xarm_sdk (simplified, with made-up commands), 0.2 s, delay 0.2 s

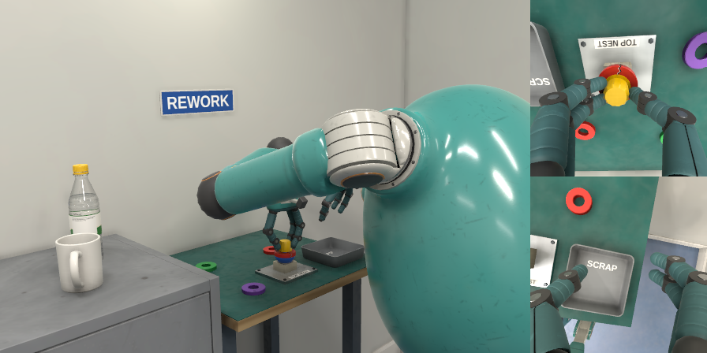R 470 -200 923, 43 2 -90, 23 -97 8, 76, tips 0 -47 145, 12 46 147, -12 46 147. L 459 -2 879, 0 -1 -100, 9 100 -1, 25, tips 0 20 145, 12 -22 147, -12 -21 147. Base. Camera -424 854 1264, 73 -66 -17, -67 -74 -3
right.set_servo_cartesian([470.1, -199.9, 923.0, 174.9, -25.0, 15.4])
right.set_gripper_position(510)
right.move_thumb(0.0, -47.1, 145.1)
right.move_index(11.5, 45.7, 146.5)
right.move_middle(-11.5, 45.7, 146.5)
left.set_servo_cartesian([458.6, -1.9, 878.8, -179.4, -0.1, 174.6])
left.set_gripper_position(166)
left.move_thumb(0.0, 20.3, 145.3)
left.move_index(11.5, -22.1, 147.0)
left.move_middle(-11.5, -20.6, 146.9)
base.move(0.0, 0.0, 0.0)

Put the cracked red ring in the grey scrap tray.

right.set_servo_cartesian([470.0, -199.8, 923.1, 174.9, -25.0, 15.4])
right.move_thumb(0.0, -47.8, 145.8)
right.move_index(11.5, 46.1, 146.5)
right.move_middle(-11.5, 46.1, 146.5)
left.set_servo_cartesian([459.6, -2.4, 878.9, -179.5, 0.5, 128.8])
left.set_gripper_position(240)
left.move_thumb(0.0, 26.3, 145.3)
left.move_index(11.5, -25.5, 147.0)
left.move_middle(-11.5, -26.6, 146.9)
base.move(-0.1, 0.1, 0.0)
